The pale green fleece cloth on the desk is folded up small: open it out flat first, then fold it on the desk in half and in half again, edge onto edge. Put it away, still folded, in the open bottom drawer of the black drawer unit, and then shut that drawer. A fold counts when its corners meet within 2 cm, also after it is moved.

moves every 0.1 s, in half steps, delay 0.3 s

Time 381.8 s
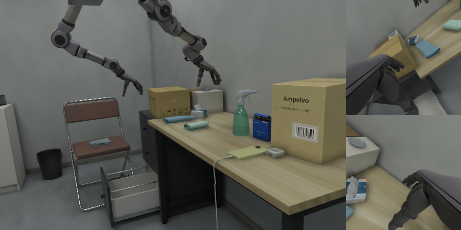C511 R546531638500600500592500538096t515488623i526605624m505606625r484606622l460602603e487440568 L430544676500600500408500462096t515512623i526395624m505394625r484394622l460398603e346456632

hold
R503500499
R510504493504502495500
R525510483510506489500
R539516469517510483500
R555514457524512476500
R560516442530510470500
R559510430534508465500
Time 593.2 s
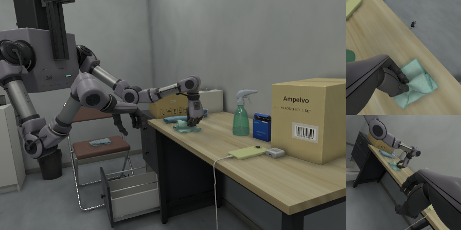C511 R455557494520595524560469574036t515522624i523573626m505572625r487573622l466573610e373565487 L515579597478579557472439574002t513465625i521450626m505448626r489453621l472452609e444538593

L499500502481500493500t502510499i502483499m500487499r498483500l496481501
L500498500477500492500t502513499i502481499m500485499r499489500l497488500
L500498500476500491500t500509500i501488499m500491500r499491499l499495499
L500498500476500491500i500495500m500496500r499494500l499496499
L500500500477500493500
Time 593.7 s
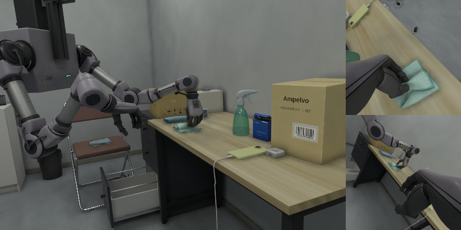C511 R455557494520595524560469574036t515522624i523573626m505572625r487573622l466573610e373565487 L516579597482586548470448580012t515467624i521441626m505439626r488441622l469438610e443541598

L501498498473500492500i500501500
L502498496467500489500r500499500
L503498495468498487500
L503500488472498489500
L509502476479500493500
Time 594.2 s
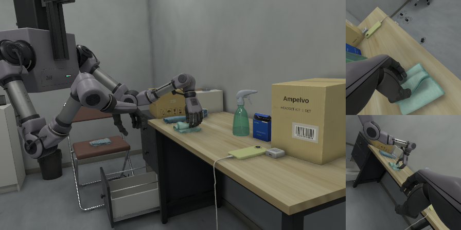C511 R455557494520595524560469574036t515522624i523573626m505572625r487573622l466573610e373565487 L516579595490595528467470590031t515476624i523430625m505431625r487431622l467430609e439545608

L515502463486500496500
L517496459490498498500
L513488462493494497500t500502500i500498500m500498500r500498500l500498500
L508470473495482497500i500497500m500497500r500497500l499497500
L505454485495470497500i500498500m500498500r500498500l500498500
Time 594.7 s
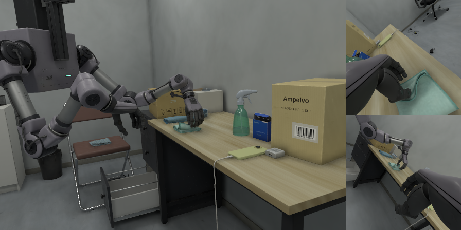C511 R455557494520595524560469574036t515522624i523573626m505572625r487573622l466573610e373565487 L518579590497600507465493593031t515476624i522430625m505431625r487430622l467430609e436547615

L497450496495464497500t500504500i500497500m500496500r500496500l499497500
L489458506496462498500t500502500i500499500m500498500r500498500l500499500
L483470512498462499500t500504500i500497500m500496500r500497500l499497500
L480480515500462500500t500501500i500499500m500499500r500499500l500499500
L476486518500462500500t500503500i500497500m500497500r500497500l499497500
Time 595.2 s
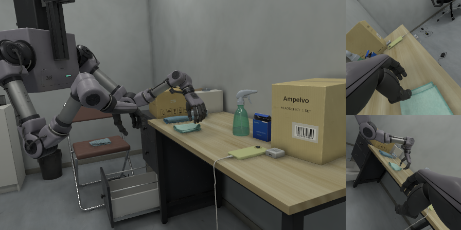C511 R456557494520595524560469574036t515522624i523573626m505572625r487573622l466573610e373565487 L520570584499600501448499585036t515478624i523428625m505428625r487427622l466427609e435549612

L475490521500462500500t500501500m500499500r500499500
L473492525500462500500t500503500i500497500m500498500r500497500l499497500
L471492524502462501500t500501500i500499500r500499500l500499500
L471492524502462501500t500503500i500498500m500498500r500498500l500498500
L471492524500462500500t500501500
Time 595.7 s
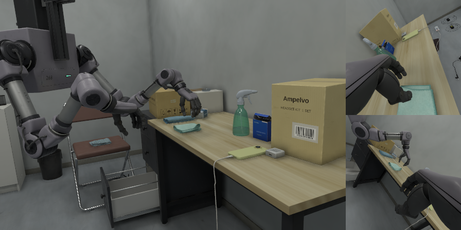C511 R455557494520595524560469574036t515522624i523573626m505572625r487573622l466573610e373565487 L515565588500600500421500562043t515482624i523424625m505424625r487424622l466423609e427555614

L471494524500462500500t500503500i500497500m500498500r500497500l499498500
L470492526502462501500t500501500i500499500r500499500
L471492524502462501500t500503500i500498500m500498500r500498500l500498500
L474492523499464502500t500501500
L473492525500462500500t500503500i500497500m500497500r500497500l500498500
